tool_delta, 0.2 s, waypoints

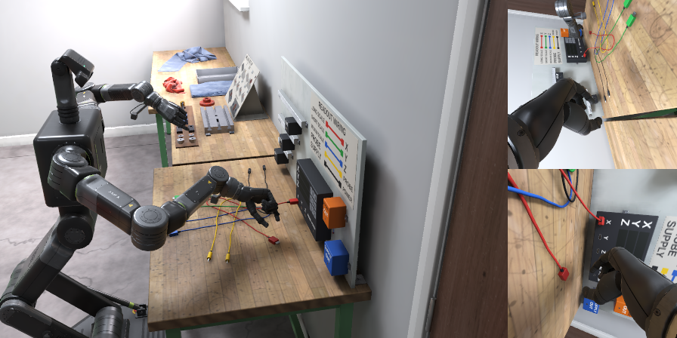R 31 831 1299, 52 61 -60, 76 0 65, 20, tips 15 23 124, 15 71 125, 6 43 74, -10 41 66, -22 39 60. L -310 715 1853, 62 71 35, -49 1 87, 19, tips 15 -23 124, 15 -71 125, 6 -43 74, -10 -40 66, -21 -39 60. Base. Camera 908, -1 44 90, 100 3 0

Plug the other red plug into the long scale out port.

R515500512500500500499t500500500i500500500m500500500l500500500 L500500500499501499501t500501500i500499501m500500501r500500501l500500499 B500500500
